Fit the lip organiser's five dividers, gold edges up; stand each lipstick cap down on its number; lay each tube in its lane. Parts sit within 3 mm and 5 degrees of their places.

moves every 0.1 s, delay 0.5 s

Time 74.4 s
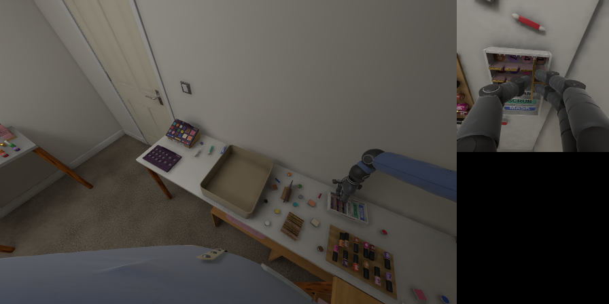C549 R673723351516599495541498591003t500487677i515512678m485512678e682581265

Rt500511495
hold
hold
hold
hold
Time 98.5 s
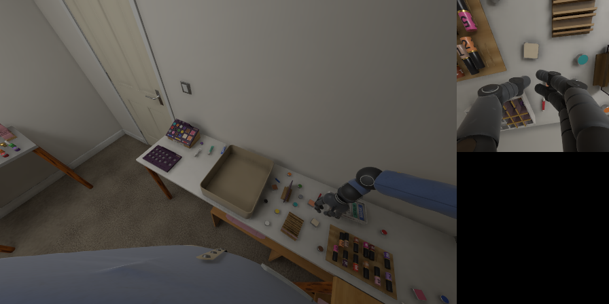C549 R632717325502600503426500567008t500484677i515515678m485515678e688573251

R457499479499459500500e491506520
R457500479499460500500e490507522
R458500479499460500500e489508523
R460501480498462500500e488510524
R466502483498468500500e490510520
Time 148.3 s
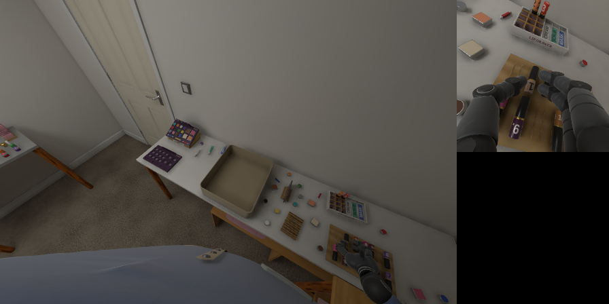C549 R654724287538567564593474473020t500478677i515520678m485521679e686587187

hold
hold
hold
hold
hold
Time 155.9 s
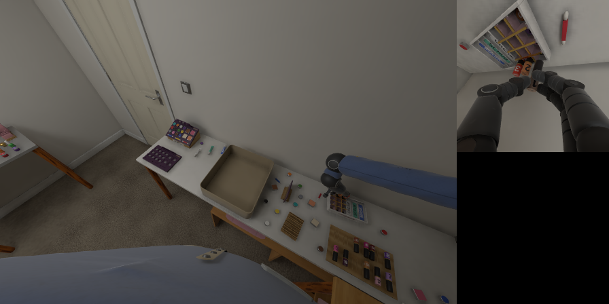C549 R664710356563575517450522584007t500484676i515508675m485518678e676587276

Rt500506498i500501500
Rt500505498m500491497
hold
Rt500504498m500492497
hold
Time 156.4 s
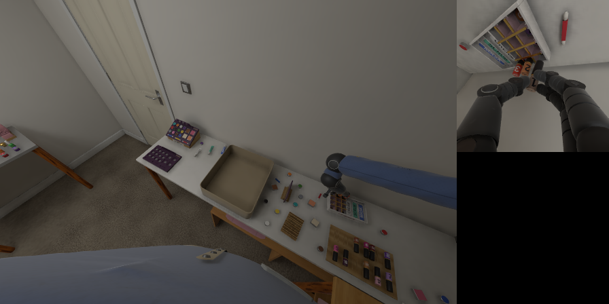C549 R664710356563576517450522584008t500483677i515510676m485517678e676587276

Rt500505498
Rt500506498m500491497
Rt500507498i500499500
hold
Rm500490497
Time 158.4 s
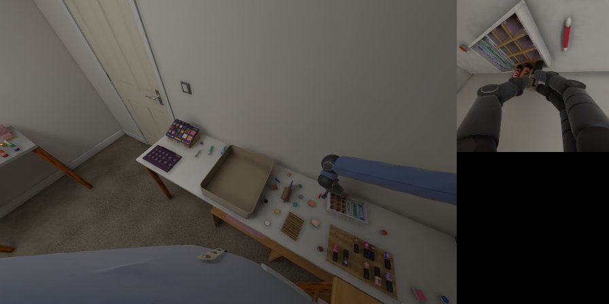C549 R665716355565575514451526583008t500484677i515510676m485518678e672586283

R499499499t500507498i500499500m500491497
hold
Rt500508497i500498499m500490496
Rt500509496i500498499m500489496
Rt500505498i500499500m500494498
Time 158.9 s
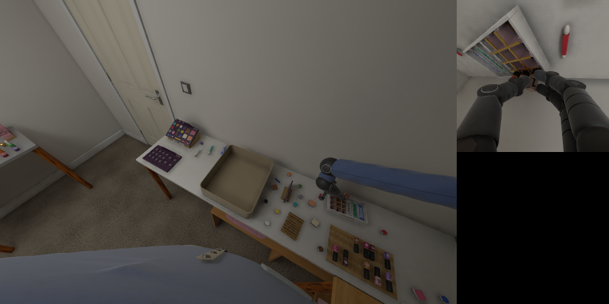C549 R664721356564575514451526583008t500483677i515511676m485517678e671589283

Rt500501500i500501501m500499500
Rt500498500i500503501m500501500
R499499499t500497500i500504500m500503500
Rt500496500i500505500m500504500
Rt500496500i500505500m500504500
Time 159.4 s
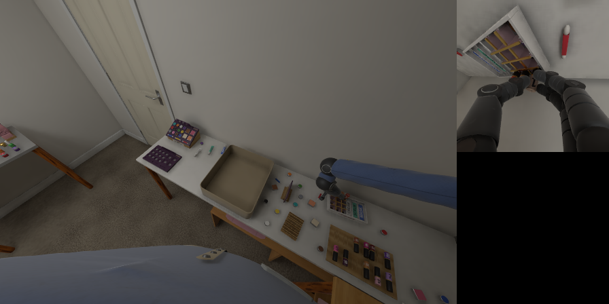C549 R664721356564575514451526583007t500484677i515509676m485517678e671589283

Ri500506501m500501500
Ri500505501
Ri500504501
Ri500503501m500499500
R499496499
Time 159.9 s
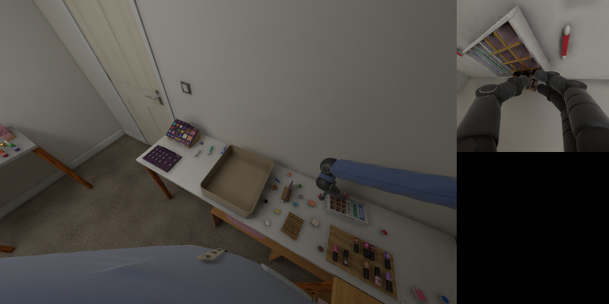C549 R664721356564575514451526583013t500481677i515513676m485520678e671589283

R499491499
R498486500
R498481500
R498482500e503489501
R499488499e501489504
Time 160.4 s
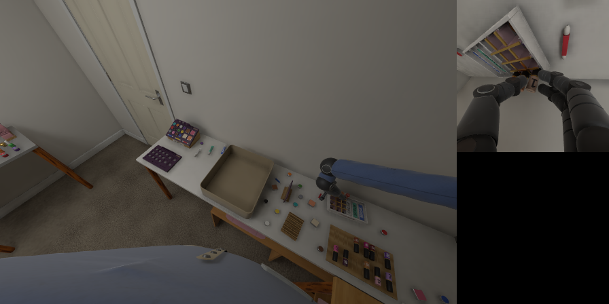C549 R664721356564575514451526583020t500478677i515519678m485521678e671589283

R498494499e499492506
hold
hold
hold
hold
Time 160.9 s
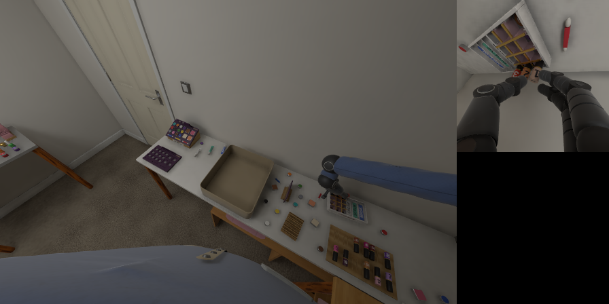C549 R664715356564575515451526583020t500478677i515520678m485521678e673585282

hold
hold
hold
hold
hold
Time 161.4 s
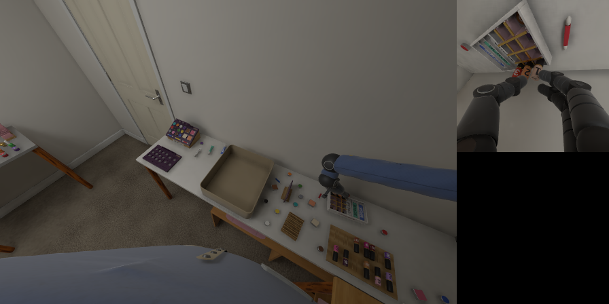C549 R664713355564575514451526583020t500478677i515520678m485521678e673582284

hold
hold
hold
hold
hold
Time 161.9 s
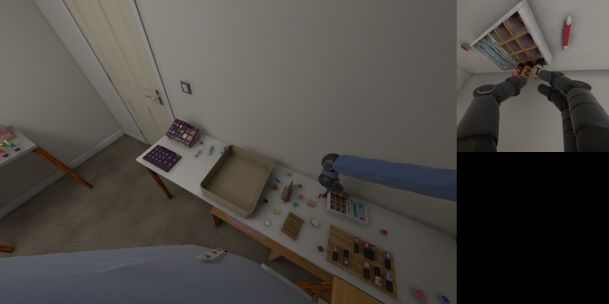C549 R664713355564575514451526583020t500478677i515520678m485521678e673582284

hold
hold
hold
hold
hold
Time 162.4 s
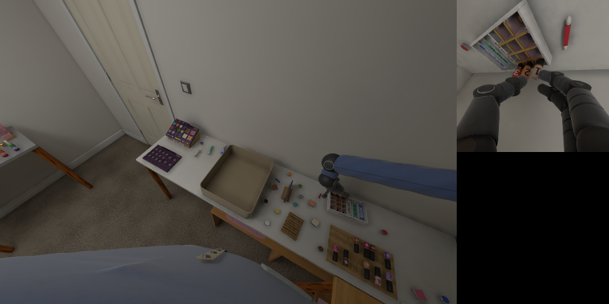C549 R664713355564575514451526583020t500478677i515520678m485521678e673582284

hold
hold
hold
hold
hold
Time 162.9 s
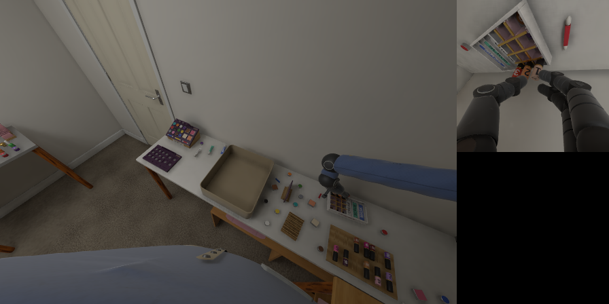C549 R664713355564575514451526583020t500478677i515520678m485521678e673582284

hold
hold
hold
hold
R499490494497497501500t500496500i500505500m500504500
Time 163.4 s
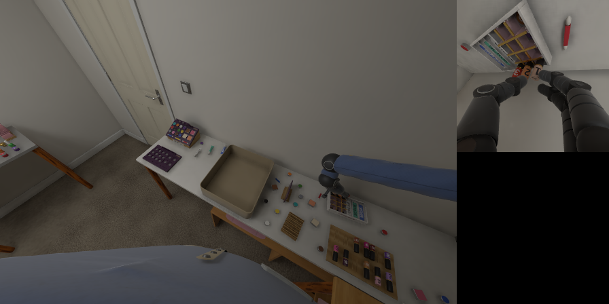C549 R664713355564575514451526583020t500478677i515520678m485521678e673582284

R501483487493493502500t500487500i500513500m500513500
R505483474487485504500t500480500i500521500m500521500
R508489463481478506500t500475500i500526500m500526500
R510494456478473507500t500481499i500520500
R510498456478471508500e525478447
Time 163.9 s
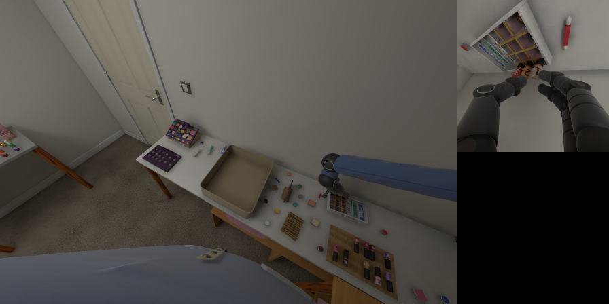C549 R664713355564575514451526583020t500478677i515520678m485521678e673582284

R510502454479469509500e523479443
R510504456481469509500e519483444
R510508454482468509500e517488442
R510509454484468510500e513489444
R510511454485467510500e512489445
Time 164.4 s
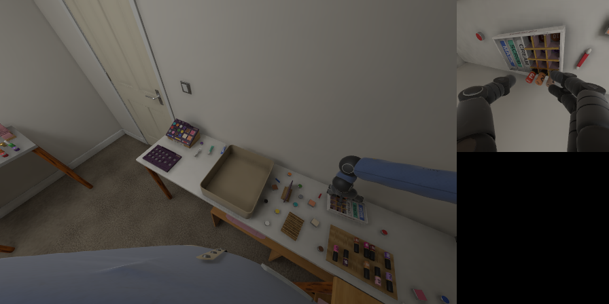C549 R667708342554583512427539556071t500452677i515546678m485546679e683573268

R510510455487467510500
R511511455489466511500
R510512455490466511500
R510512456492466511500e501501454
R509512458493467511500e500502459
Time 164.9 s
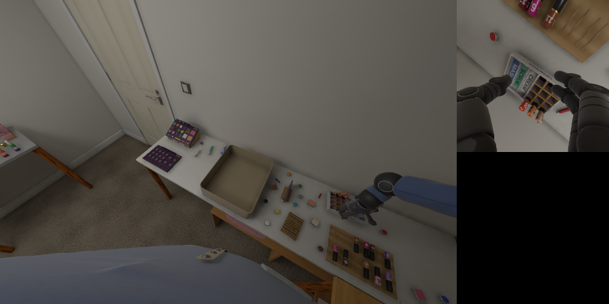C549 R672712319534594507406535494080t500448676i515551678m485550678e692564240

R508511464495472509500
R506509472497478507500
R503508482498486505500
R501506490499493503500
hold
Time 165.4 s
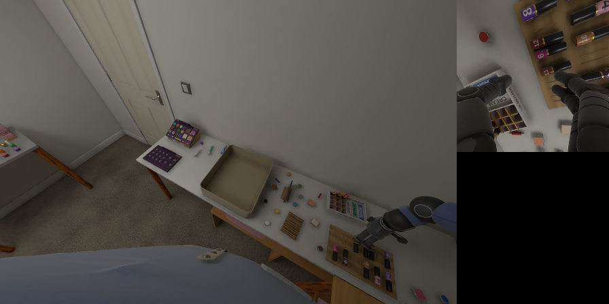C549 R676719296512599503424511436080t500448676i515551678m485550678e694562216

R499500499
hold
hold
hold
hold
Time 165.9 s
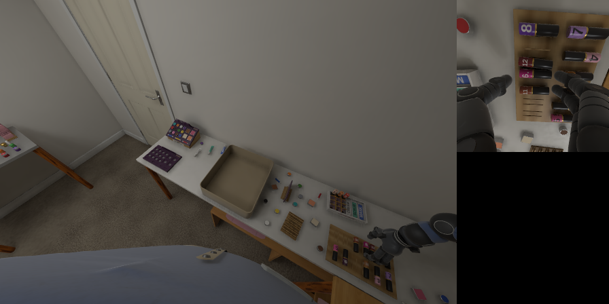C549 R679724284500600500450500414080t500448676i515551678m485550678e693562206

hold
hold
hold
hold
hold
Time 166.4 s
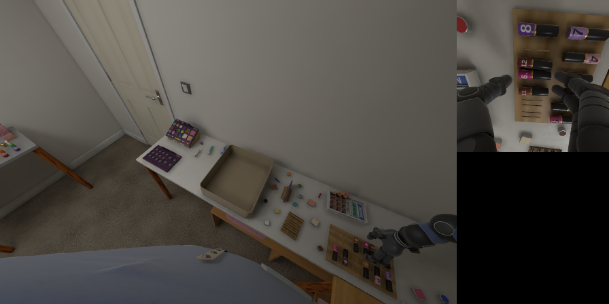C549 R679725283500600500450500413080t500448676i515551678m485550678e693562206

hold
hold
hold
hold
hold
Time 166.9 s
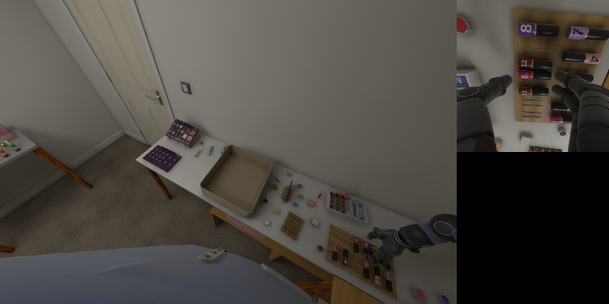C549 R679725284500600500450500413080t500448676i515551678m485550678e693562206

hold
hold
hold
hold
R500502498
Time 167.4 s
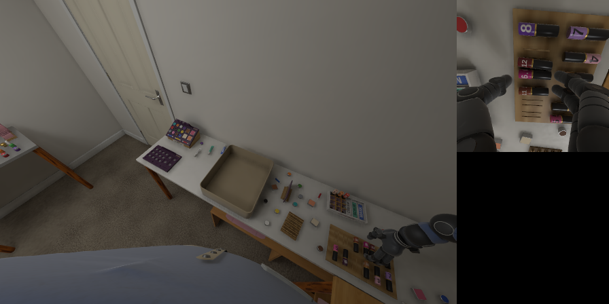C549 R679725284500600500450500413080t500448676i515551678m485550678e693562206

R501507497500501500500
R501513497
R500516498
R499513498
R499506500
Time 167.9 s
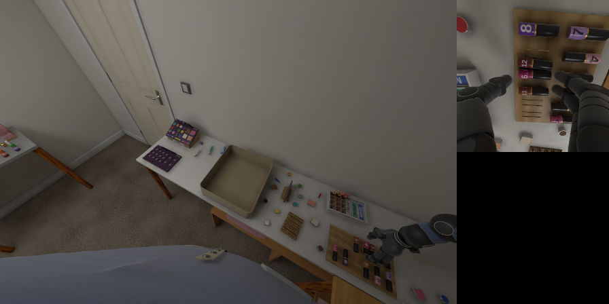C549 R679725284500600500450500413080t500448676i515551678m485550678e693562206

hold
hold
hold
Rt500505500i500495500m500495500
hold
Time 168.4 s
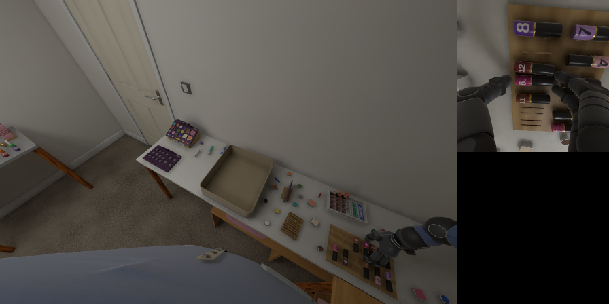C549 R680731283499600500449500414080t500448676i515551678m485550678e693565209

Rt500505500i500495500
Rt500505500i500495500m500495500
Rt500500501i500495500m500495500
Rt500501500i500499500m500499500
Rt500504500i500498500m500498500
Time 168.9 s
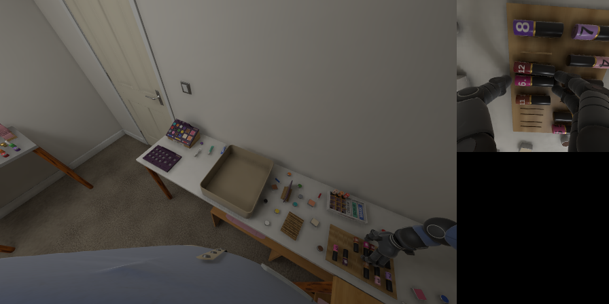C549 R680732283500600500449500414079t500448676i515550678m485550678e693565210

Rt500507499m500498499
Ri500497499m500497499
Rt500506499i500496499m500496499
hold
hold
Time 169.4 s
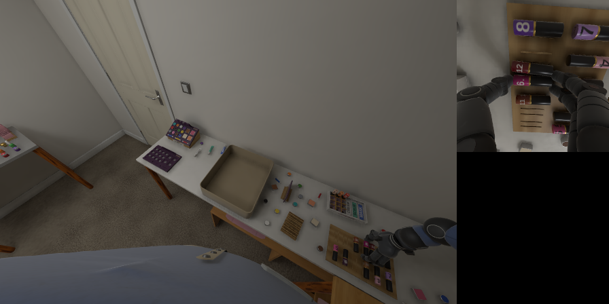C549 R680732283500600500449500414071t500452677i515545678m485545679e693565210

R499494499
R499487499
R496481497
R491478493
R481480484
R469485474
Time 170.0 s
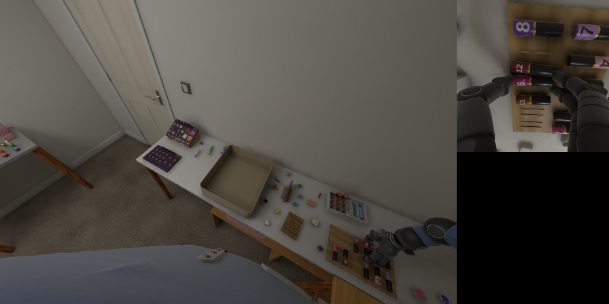C549 R680732283500600500449500414069t500454676i515545678m485545678e693565210

R462491467e498494478
R461495467
R468500473500499500500
R476505479
R485509487e499506496
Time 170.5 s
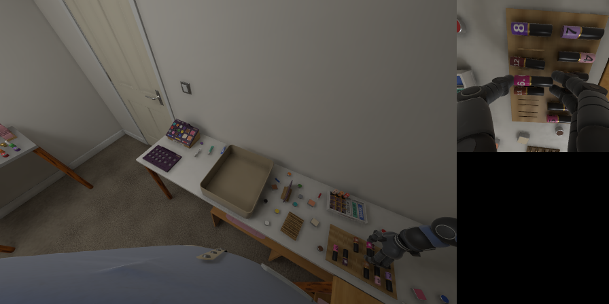C549 R676724280500600500449500414069t500454676i515545678m485545678e693562202

R493512495e499509503
R497514498
R499514499
R499510499
R499504499
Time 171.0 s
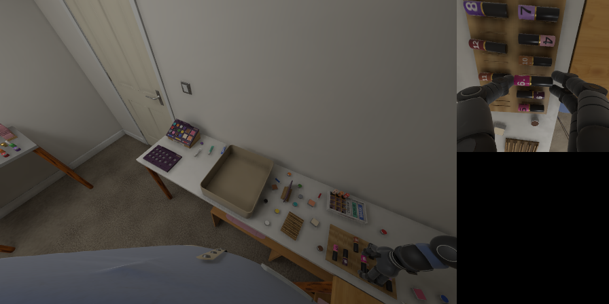C549 R660723266500600500450500413069t500454676i515545678m485545678e692561194

hold
hold
R499501500
R499503500
R499503500
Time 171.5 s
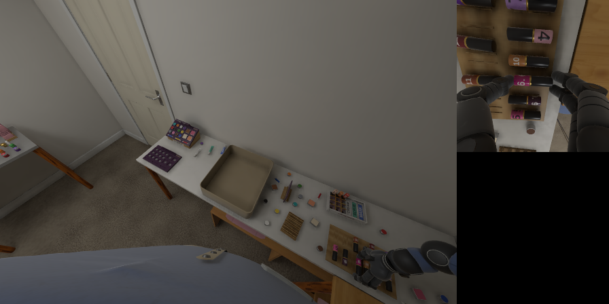C549 R658730264500600500450500413069t500454676i515545678m485545678e692565196

R499501499
R499501499
hold
hold
hold
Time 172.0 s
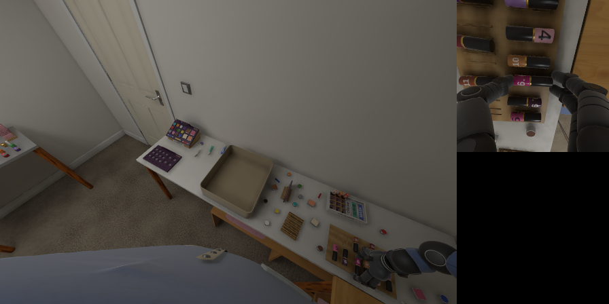C549 R658732264500600500450500413069t500454676i515545678m485545678e692565197

R499499499t500502500i500498500m500498500
R499498499t500499500i500499500m500500501
Rt500498500i500502500m500502500
R499498499t500497500i500503500m500503500
R498495499t500497500i500504500m500503500
R498491499
R499487500m500502500
R499485500
R499488500
R499492499
hold
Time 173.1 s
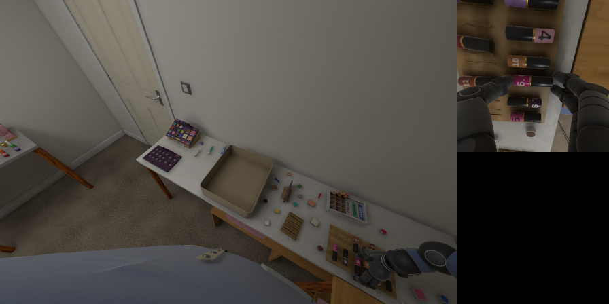C549 R658732264500600500450500413075t500451676i515548678m485548678e692565197

hold
hold
R499494500500501500500t500509500i500492500m500492500
R499490500499502500500t500512500i500488500m500488500
R499489502495508502500t500512500i500488500m500488500
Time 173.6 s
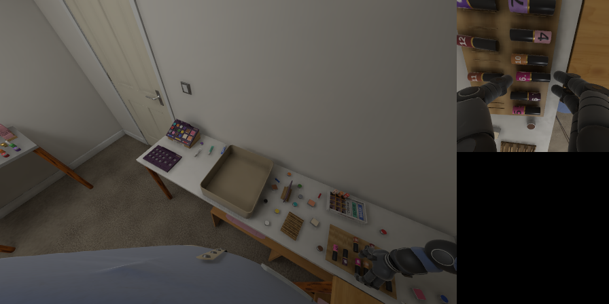C549 R658726264500600500450500413077t500450676i515549678m485549678e692563194

R500492504490515504500t500512500i500488500m500488500
R501493507486522506500t500512500i500488500m500488500
R502494507483525505500t500512500i500488500m500487500e504506543
R502495507481526504500t500511500i500488500m500487500
R502496507480526503500t500502500i500499500m500498500
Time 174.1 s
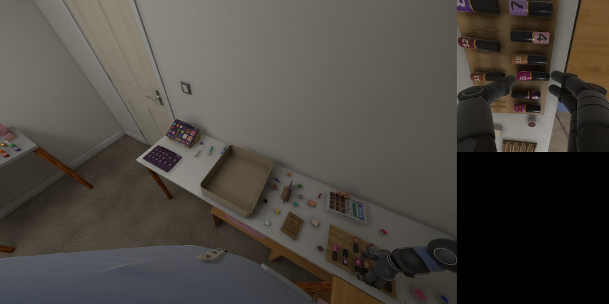C549 R658724264500600499448499415061t500458676i515541678m485542678e691563193

R501497506479525501500t500505499i500497499m500496499
R501498506478524500500t500500501i500499500m500499500
R501499507477524498500t500504499i500497500m500496499
R501500507476523497500t500504499i500496500m500495499
R500501506476521496500t500501500i500501500m500499500e488517564
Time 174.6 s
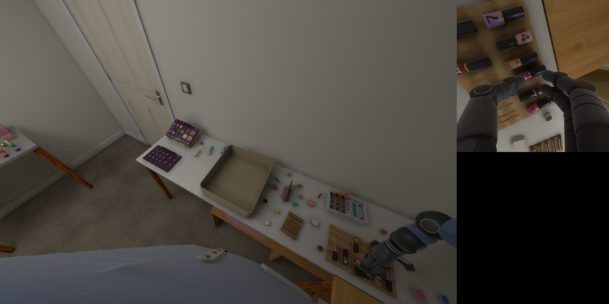C549 R659721266485596475420474446027t500475676i515525678m485524678e693565209

R501502505477519495500t500502500i500499500m500499500e485513566
R502502505480516495500t500499501i500498501m500500501e484511560
R501503503484511495500t500501500i500498500m500499500e484513549
R500504502490506497500t500499500i500498500m500500501
R499505500495503498500
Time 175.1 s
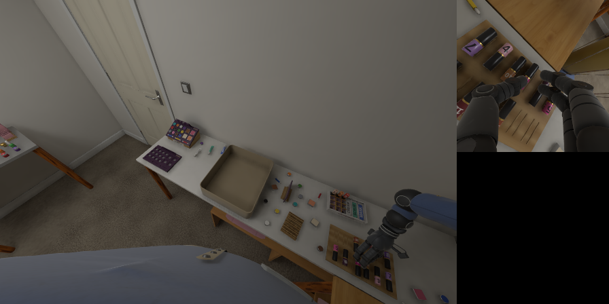C549 R660721269470581449407464497020t500479676i515522678m485520677e691573233

Re495506512
R499501499
Rm500500499
hold
hold
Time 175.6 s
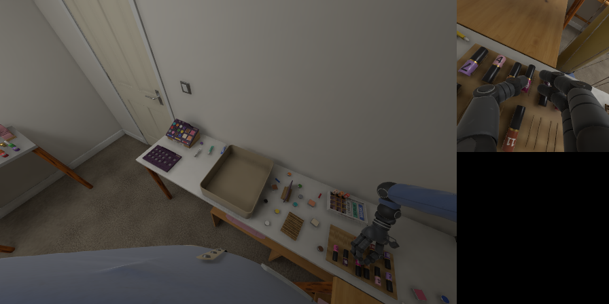C549 R660723270462566436407473527020t500479676i515521678m485520678e685578258

R501502498
R503507497500499500500
R502513498
R500516499
R499513499
R499507500
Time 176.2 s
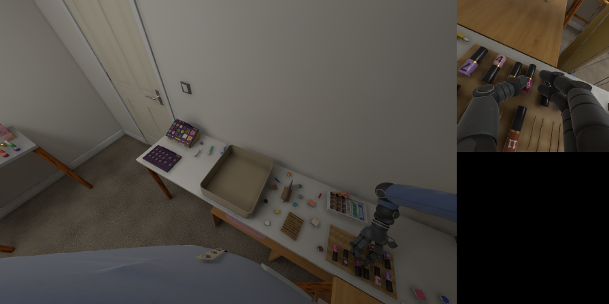C549 R660724270462566435407474527020t500478676i515521678m485520678e684579260

hold
Rt500496502
R500501497t500495502
Rt500494503
Rt500493503
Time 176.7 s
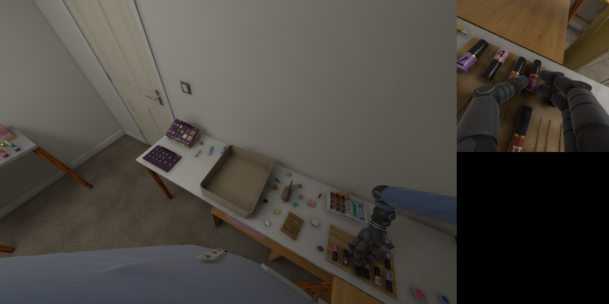C549 R662730270463566435407474527017t500481675i515521678m485521678e682583263

Rt500499502i500496500m500497500
Rt500502501m500496500
Ri500495500m500496500
R499500497t500499501i500500499m500499500
Rt500504498i500496498m500493497
